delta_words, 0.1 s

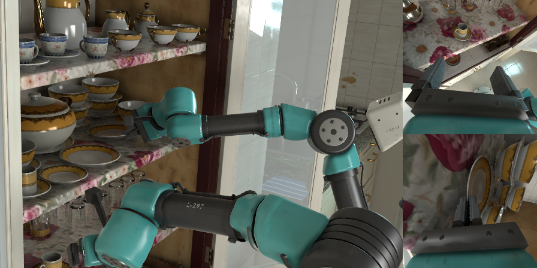R -162 471 1506, -70 57 43, -48 -82 30, 5. L -160 557 991, -36 54 76, 90 -1 43, 94. Camera 1815, 2 29 96, 100 -7 0

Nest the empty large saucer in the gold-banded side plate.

R right 1 up 1 close 5
